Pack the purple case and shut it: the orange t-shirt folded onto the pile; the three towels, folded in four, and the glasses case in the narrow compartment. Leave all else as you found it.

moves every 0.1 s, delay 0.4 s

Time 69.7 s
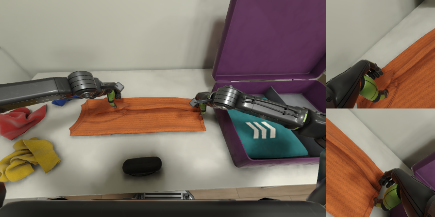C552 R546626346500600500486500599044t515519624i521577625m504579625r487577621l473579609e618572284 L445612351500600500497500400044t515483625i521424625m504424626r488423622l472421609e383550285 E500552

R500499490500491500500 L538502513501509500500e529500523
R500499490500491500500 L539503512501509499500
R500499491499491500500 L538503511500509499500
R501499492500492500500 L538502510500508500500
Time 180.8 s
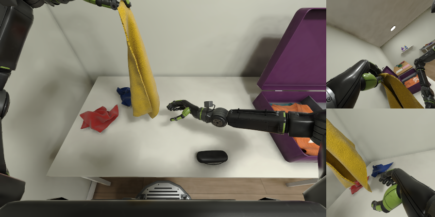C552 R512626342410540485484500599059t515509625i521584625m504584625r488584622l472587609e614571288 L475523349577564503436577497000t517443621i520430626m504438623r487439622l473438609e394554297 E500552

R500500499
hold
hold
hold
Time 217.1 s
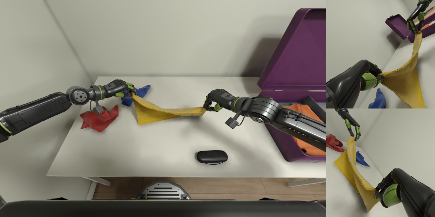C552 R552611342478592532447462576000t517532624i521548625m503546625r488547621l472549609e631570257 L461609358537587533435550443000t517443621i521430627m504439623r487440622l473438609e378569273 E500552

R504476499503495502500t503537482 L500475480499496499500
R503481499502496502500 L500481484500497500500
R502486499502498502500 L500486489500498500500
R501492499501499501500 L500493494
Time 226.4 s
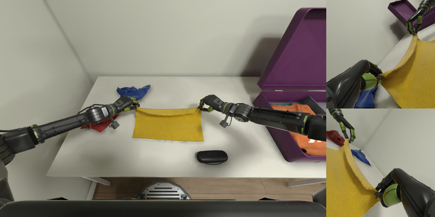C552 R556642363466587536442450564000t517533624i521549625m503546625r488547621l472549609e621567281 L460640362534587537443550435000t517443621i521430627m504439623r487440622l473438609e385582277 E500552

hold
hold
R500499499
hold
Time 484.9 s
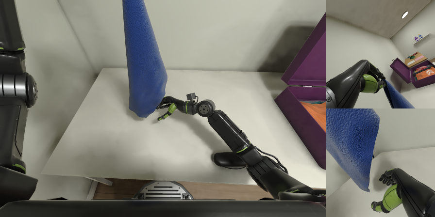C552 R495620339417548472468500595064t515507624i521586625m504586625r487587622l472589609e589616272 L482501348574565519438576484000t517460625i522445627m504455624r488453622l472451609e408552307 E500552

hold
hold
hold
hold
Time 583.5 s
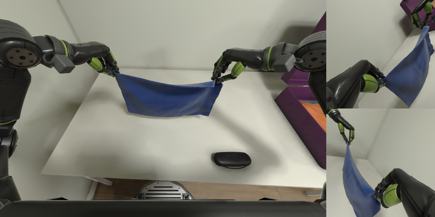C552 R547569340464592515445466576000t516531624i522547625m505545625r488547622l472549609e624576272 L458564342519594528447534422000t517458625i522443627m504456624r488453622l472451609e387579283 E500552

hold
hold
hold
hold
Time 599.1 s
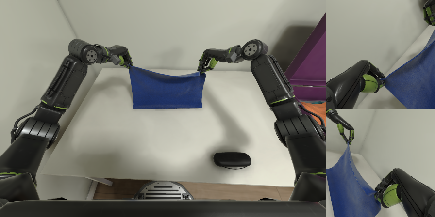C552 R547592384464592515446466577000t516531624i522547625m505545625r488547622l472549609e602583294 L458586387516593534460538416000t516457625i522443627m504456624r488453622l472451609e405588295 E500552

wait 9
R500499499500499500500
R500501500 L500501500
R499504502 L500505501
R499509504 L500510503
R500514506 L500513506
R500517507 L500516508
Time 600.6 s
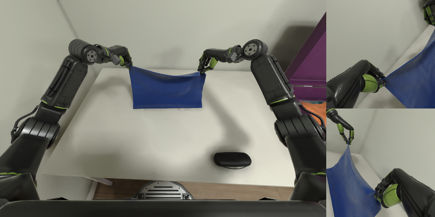C552 R548592385464592515445466576000t517531624i522547625m505545625r488547622l472549609e602583294 L458586387516593534460538416000t516457625i522443627m504456624r488453622l472451609e405588295 E500552

R499518508 L500518508
R500518509 L500519509
R500518510 L500519510
R500518511 L500518511
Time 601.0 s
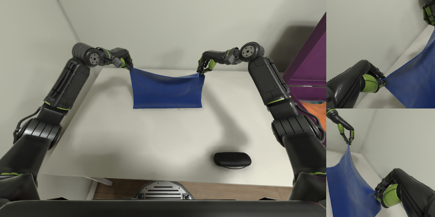C552 R548596387464592515445466576000t517531624i522547625m505545625r488547622l472549609e600585295 L458590389516593534460538416000t516457625i522443627m504456624r488453622l472451609e406589294 E500552

R499518511 L500518511
R500517512 L500518511
R500516512 L500518511
R500517511 L501518511
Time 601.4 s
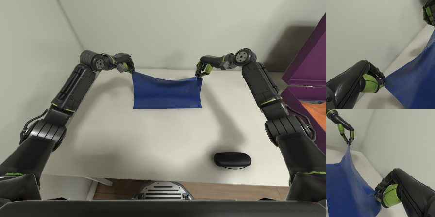C552 R548604391464592515445466576000t517531624i522547625m505545625r488547622l472549609e597587296 L458599393516593534460538416000t516457625i522443627m504456624r488453622l472451609e408591294 E500552

R499517511 L500518511
R499516510 L500517510
R500515509 L500515509
R500513507500500500500 L500512507
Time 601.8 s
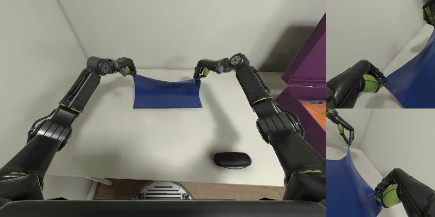C552 R548612396464592515445466576000t517531624i522547625m505545625r488547622l472549609e591587299 L458607399516593534460538416000t516457625i522443627m504456624r488453622l472451609e412593296 E500552

R500508505 L500509505
R500504503 L500505503
L500501500
hold
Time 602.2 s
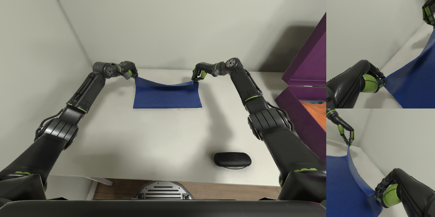C552 R548619401464592515445466576000t517531624i522547625m505545625r488547622l472549609e585587303 L459614403516593534460538416000t516457625i522443627m504456624r488453622l472451609e416594297 E500552

hold
R500499498
hold
hold
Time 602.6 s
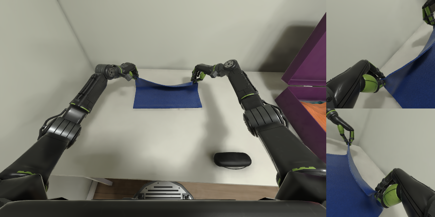C552 R548623403464592515445466576000t517531624i522547625m505545625r488547622l472549609e582585304 L458618405516593534460538416000t516457625i522443627m504456624r488453622l472451609e418594298 E500552

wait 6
R501497495 L500497496
R502495491 L500496492
R503494488501500499500i496479489 L499495487501500500500
R504494486502499498500 L499495484502500499500
R504496484 L499497482502500499500
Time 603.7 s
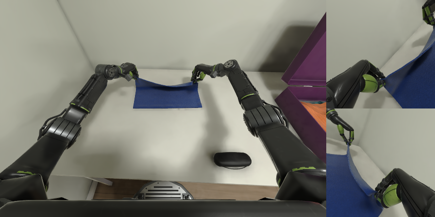C552 R548623403464592515445466576000t517531624i522547625m505545625r488547622l472549609e582585304 L458618405516593534460538416000t516457625i522443627m504456624r488453622l472451609e417594298 E500552

R504497484501500499500e516505488 L499498481502500499500
R503499484501499499500 L499500480
R502501484501499498500 L499502481501500499500
R502503484501499498500 L500505481501500499500
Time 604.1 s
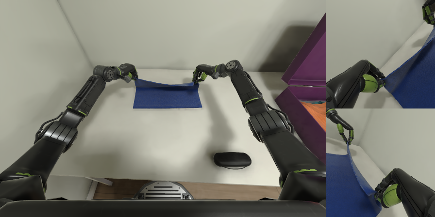C552 R549621399465592516444466576000t516531624i522547625m505545625r488547622l472549609e587589300 L458616401517592536461539417000t516457624i522443627m504456624r488453622l472451609e414596294 E500552

R502504485501499499500 L499506481502500499500
R502504486501498499500 L500506482502500499500
R501504486501499499500 L499507483
R501506486501499498500 L500508483501500499500
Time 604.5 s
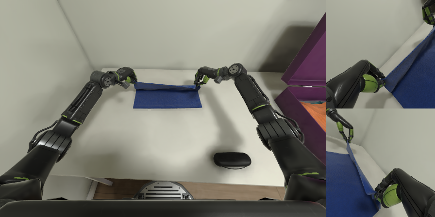C552 R550621393467593517443466575000t516531624i521547625m505545625r488547622l472549609e594592295 L458617393518591538461542418000t516457624i523443627m504456624r488453622l472451609e409600288 E500552

R501508487501499498500 L500510484502500499500
R500508488501499498500 L500510486i496528487
R501508489501499499500 L500509488501500499500
R501506492501499499500 L500507490
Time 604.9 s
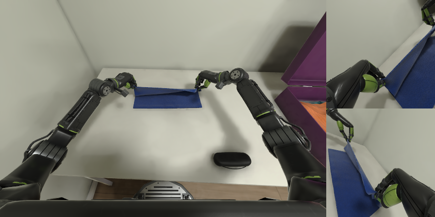C552 R551624387468593518441466573000t517531624i521547625m505545625r488547622l472549609e598595290 L458620386519590540462544419000t516457624i523443627m504456624r488453622l472451609e406604281 E500552

R500504494501500499500 L500506493
R499501497 L500503496
R500501498
hold
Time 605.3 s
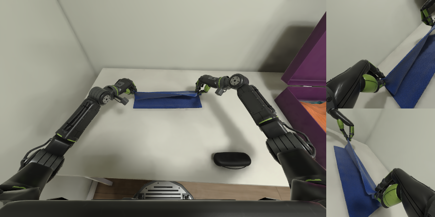C552 R551627383471594519440466572000t517531624i521547625m505545625r488547622l472549609e601597285 L458624381520589542462546420000t516457624i523443627m504456624r488453622l472451609e404607275 E500552

hold
L499498499501500500500
R500498499
L500499499
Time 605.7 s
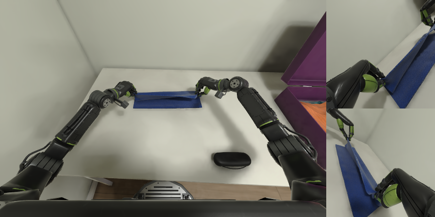C552 R551629381471594520439466572000t517531624i521547625m505545625r488547622l472549609e601598284 L458627379520589542462546420000t516457624i523443627m504456624r488453622l472451609e404608273 E500552

R500497500
hold
hold
hold
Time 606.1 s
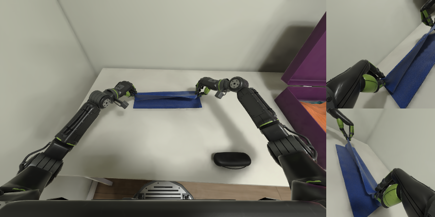C552 R551629381471594520439466572000t517531624i521547625m505545625r488547622l472549609e601598284 L458626379520588542462547420000t516457624i523443627m504456624r488453622l472451609e404608273 E500552

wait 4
R500496501 L500495502
R500493504 L500491505499500501500
R500489507 L500488508
R500487509 L500486511
R500486511500500501500 L500485513499500500500
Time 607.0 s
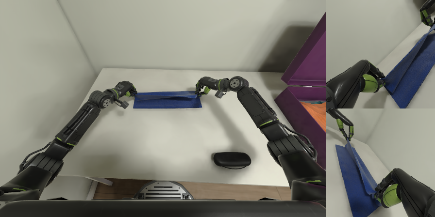C552 R551629381471594520439466572000t517531624i521547625m505545625r488547622l472549609e601598284 L458626379520588542462547420000t516457624i523443627m504456624r488453622l472451609e404609273 E500552

R500487512 L500486515
R500490513499501501500 L500488516499500501500
R499493514 L500490516498500501500
R499495516499501501500 L500492518
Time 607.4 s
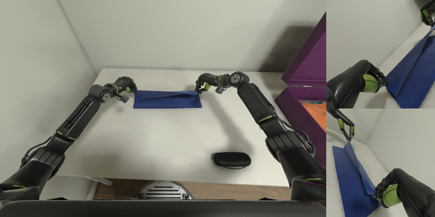C552 R551625384471594520439466572000t517531624i521547625m505545625r488547622l472549609e600596287 L458622382520589542462546420000t516457624i523443627m504456624r488453622l472451609e405606277 E500552

R499496517499501501500 L500495521499500501500
R499497517499502502500 L500496522499500501500
R499498516499502502500 L499496521499500501500
R499499514 L500498516
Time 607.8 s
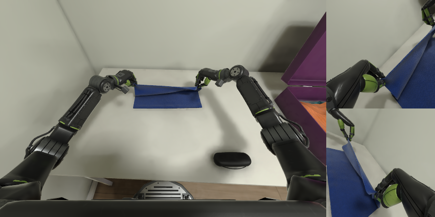C552 R551621391470593519440466573000t517531624i521547625m505545625r488547622l472549609e596593292 L458617390519590539462543418000t516457624i523443627m504456624r488453622l472451609e408602285 E500552

R500501510500501500500 L500501511
R500509506 L500510507
R499515504501501500500 L500517505
R499517502501501499500 L500521502501500499500
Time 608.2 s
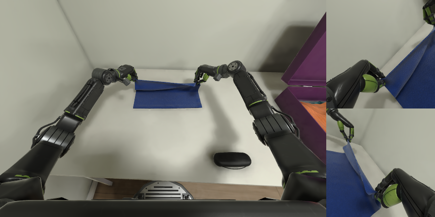C552 R551621399468593518443466575000t516531624i521547625m505545625r488547622l472549609e590589299 L458616400518591537461541418000t516457624i523443627m504456624r488453622l472451609e412598292 E500552

R500516498501500498500 L500519498
R500512493502500498500 L500516491502500500500
R501510487502500498500 L500512485502500499500
R501509483502499498500 L500510480502500499500
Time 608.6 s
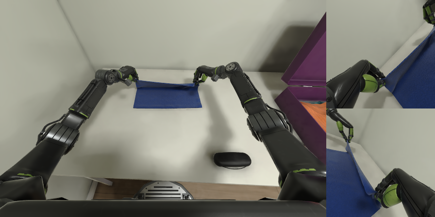C552 R551625402468593519444466575000t516531624i521547625m505545625r488547622l472549609e585588302 L458621403518591537461541418000t516457624i523443627m504456624r488453622l472451609e415597294 E500552

R501507482501499498500 L500509478502500499500
R501507483501499498500 L499510479
R500506484501499498500 L500509481501500499500
R500506484501499499500 L500508481
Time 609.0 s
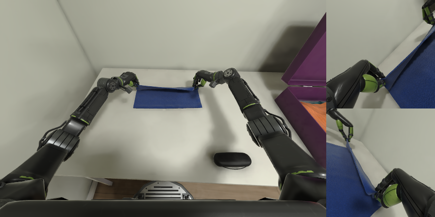C552 R551632399471593521443466574000t516531624i521547625m505545625r488547622l472549609e586592299 L458629399519590540462544419000t516457624i523443627m504456624r488453622l472451609e415601290 E500552

R501505483502499498500 L500507480501500500500
R501504484e512505488 L500505481
R500503486501500499500 L500504483
R500501489501500499500 L500503487
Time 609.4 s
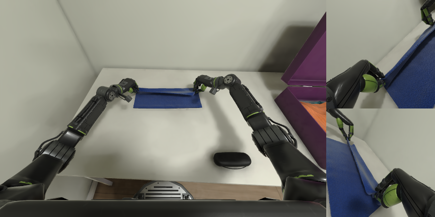C552 R551635392473594522441466573000t517531624i521547625m505545625r488547622l472549609e591597293 L458633391520589541462546420000t516457624i523443627m504456624r488453622l472451609e411607283 E500552

R500500491 L500501490
L500500494
R500500498
hold
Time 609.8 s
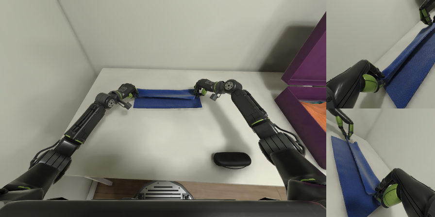C552 R551636387475594524440466572000t517531624i521547625m505545625r488547622l472549609e596599287 L459635384520588542462547420000t516457624i523443627m504456624r488453622l472451609e409610276 E500552

R500499499500499500500
R500498499
hold
hold
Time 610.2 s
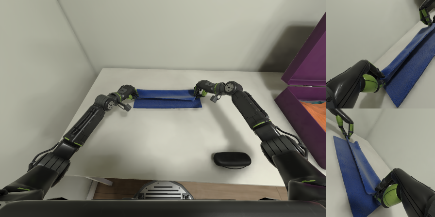C552 R551637385475594524439466572000t517531624i521547625m505545625r488547622l472549609e598600285 L459636382520589542462547420000t516457624i523443627m504456624r488453622l472451609e408611274 E500552

hold
R500500497500500499500 L500500497
R500501495499500499500 L500501495
R500502493499500498500 L500502493
R500503491499499497500 L500503491
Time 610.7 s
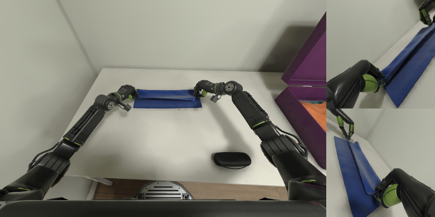C552 R551637385475594524439466571000t517531624i521547625m505545625r488547622l472549609e597600285 L459636382520589542462546420000t516457624i523443627m504456624r488453622l472451609e408611274 E500552

R499504490498499497500 L500503490
R499503489498500497500 L500503490
R500503489498500496500 L500503490
R500503490498500496500 L500502491
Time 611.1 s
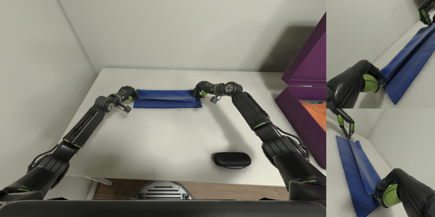C552 R551638383476594523438467571000t517531624i521547625m505545625r488547622l472549609e598600284 L459637380520589542462546420000t516457624i523443627m504456624r488453622l472451609e408612273 E500552

R499502493498500497500 L500501493
R499501495 L500500495
R500500497499500499500 L500500496
hold
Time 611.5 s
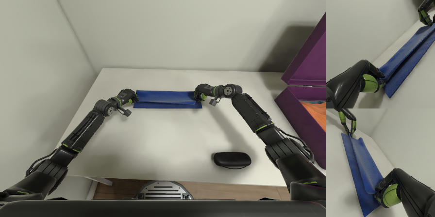C552 R551640378482596520436473572000t517531624i521547625m505545625r488547622l472549609e600600282 L459639376520589542462546420000t516457624i523443627m504456624r488453622l472451609e407613269 E500552

hold
hold
hold
hold
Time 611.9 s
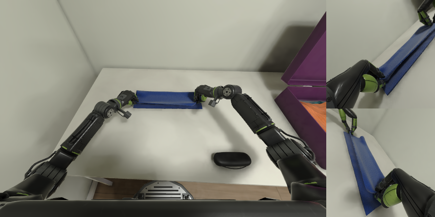C552 R551641377484597518435476572000t517531624i521547625m505545625r488547622l472549609e601600282 L459639374520589542462546420000t516457624i523443627m504456624r488453622l472451609e407614267 E500552

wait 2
R500497499501500501500
R500495499502500501500
R501492498503500502500
R502490497503500503500
R503490496504500503500
R502490495505500504500
R503491494505500505500
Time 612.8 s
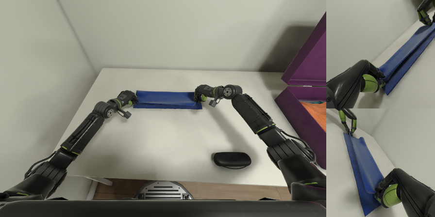C552 R551640377483597520436474572000t517531624i521547625m505545625r488547622l472549609e601600281 L459639374520589542462546420000t516457624i523443627m504456624r488453622l472451609e407614267 E500552

R503493493505500505500
R503494494504500503500
R502495495503500502500
hold
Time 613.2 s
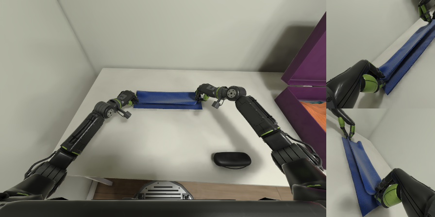C552 R552636375478594526438466570000t517531624i522547625m505545625r488547622l472549609e604601278 L459639374520589542462546420000t516457624i523443627m504456624r488453622l472451609e407614267 E500552

hold
hold
hold
R500499499498500499500
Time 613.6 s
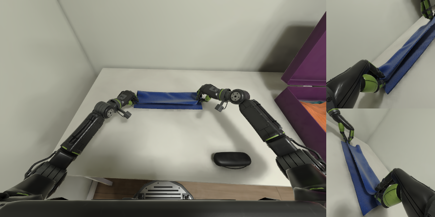C552 R553634374473591530439460569000t517532624i522548625m505545625r488547622l472549609e606602274 L459639375520589542462546420000t516457624i523443627m504456624r488453622l472451609e407614267 E500552

R501499498496500497500
R501499498494500494500
R501500497493500493500
R500501498491500492500 L499499499499500500500
R500502498490500491500
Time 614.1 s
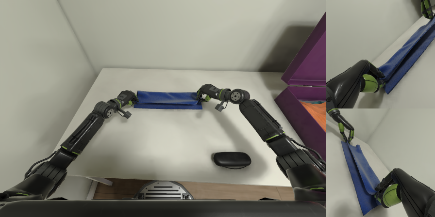C552 R553634374474592529439461569000t517532624i522548625m505545625r488547622l472549609e606602274 L459639375520589542462546420000t516457624i523443627m504456624r488453622l472451609e407614267 E500552

R499501499490500491500 L499499499
R500501500490500491500 L500499499499500501500
R499501500490500491500
R499502500491500491500 L500499499
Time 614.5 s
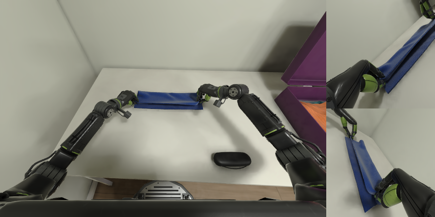C552 R553635373482597519436474572000t517532624i522547625m505545625r488547622l472549609e606599278 L459639374520589541462546420000t516457624i523443627m504456624r488453622l472451609e407614267 E500552

R499503500492500492500 L499499498499500500500
R499503500493500494500 L499499498
R499503501 L499499499499500501500
R497505502500500499500
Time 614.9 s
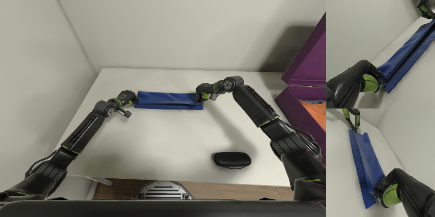C552 R553636372495600505434493575000t517532624i522547625m505545625r488547622l472549609e603595285 L459639374519589540462545419000t516457624i523443627m504456624r488453622l472451609e407613268 E500552

R497505503 L500499498499500501500
R495506504501500501500
R494505505 L499499498499500500500
R494505505501500501500 L499500498499500500500
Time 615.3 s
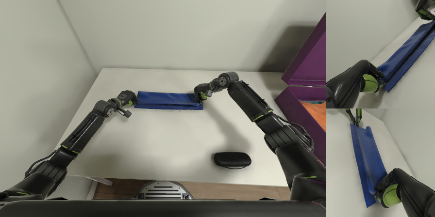C552 R553638372504600495434506575000t517531624i522547625m505545624r488547622l472549609e599593290 L459640374519590539461543418000t516457624i523443627m504456624r488453622l472451609e407613268 E500552

R496503504 L500500499499500501500
R497502503501499500500 L500499499
R498501501
R499500500501500500500
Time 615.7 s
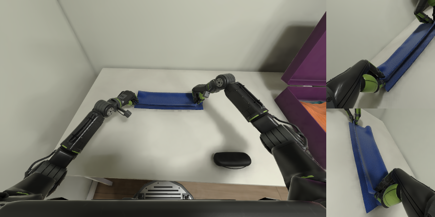C552 R551641374503600496434505575000t517531624i522547625m505545624r488547622l472549609e597594291 L459640374518591538461542418000t516457624i523443627m504456624r488453622l472451609e407613268 E500552

R500500499 L500499499
hold
hold
hold
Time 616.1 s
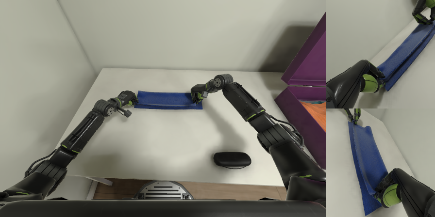C552 R550642376502600497433504574000t517531624i521547625m505545625r488547622l472549609e595595292 L459640373517591537461541417000t516457624i523443627m504456624r488453622l472451609e407613268 E500552

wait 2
Rt503537483
Rt503532486i497484492m500495496r499503500l499503501 Lt503468482i496524489m501505496r500498500l500498500
R501499498500500501500t500515495i499504500m499510500r499511501l498512502 L499499498t501488493i498508496m500493500r499490501l499491501
R502499497501500501500t499494501i500519502m499527503r499522502l499523501 L499499497499500500500t499510499i498492499m500483501r500485500l499485501
R503499496502500501500t499486501i500525500m499529502r499523501l501524499 L499499496t498517500i498490498m499479502r500484500l500485500
R503499496502500501500t499481502i499523499m500519500r501513499l502515498 L499499495t498520501i498490498m500482500
R503499496502500502500t499489501m500510498r501508498 L498499495499500500500t499512501i499493498m500487500r500493500l501493499
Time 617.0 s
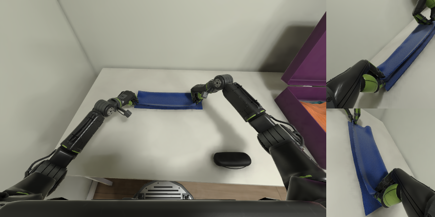C552 R550642376502600498434503575000t517532624i522548625m505546625r487549622l471551610e595595292 L459640373517591537461541418000t517457624i523443627m505455624r488452622l472450609e407613268 E500552

R502499496t500497500i500504500l501502500 L498499495i499497499m500492500
R502499496501500501500m500501500 L498500495499500501500
R503499496502500502500i500498500m500498500 L498500495t500495500m500499500r500501500l500501500
R503499496 L498500496t501487498i500505500m500503500l500501500
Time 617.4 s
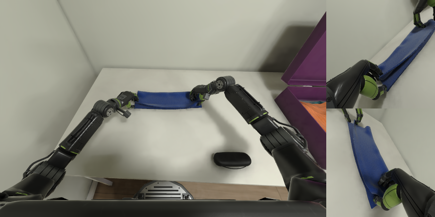C552 R551642375501600500434501575039t515520625i521574625m504574626r487571622l472576609e597596290 L458640372517592536461540417025t515472624i521431625m504433625r487434622l472434610e406613268 E500552

R503499496501500501500i500499500m500498500 L498500496499500500500t502478493i500511498m500506499
R502499497501500501500 L499499497t502476491i500513497m500507498
R502499498501500501500 L499498497t501488495i500508498m500504499r500502500l500502500
R501499498501500501500 Lt498523506i500496502m500497502r500499500l500499500
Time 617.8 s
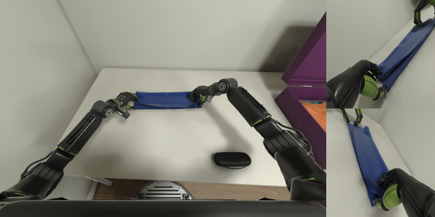C552 R552642373498600502434497575042t515519624i521575625m504576625r487575621l473577609e599597287 L457640370516592535461538417027t515470624i521429625m504429624r487433622l472431609e405613267 E500552

Lt498528507i500495502m500496503l500498500
L500499499t498526506i500494502m501496503
Lt500507501
hold
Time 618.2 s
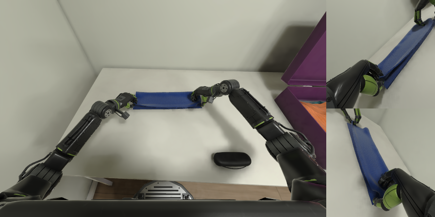C552 R553642373497600503434495575041t515519624i521574625m504575625r487575621l473577609e600597286 L457640369517593534461538416001t517452618i521436624m504436623r487434622l472432609e404613266 E500552

Lt500502500
R500498499 L499500498
R500495498 L498499496499500501500i499501500m500501499
R501492498500499500500 L497497493498500501500
R502488498 L495493490498500501500
R501485498500498500500 L493489489498500501500t500502501m500501499
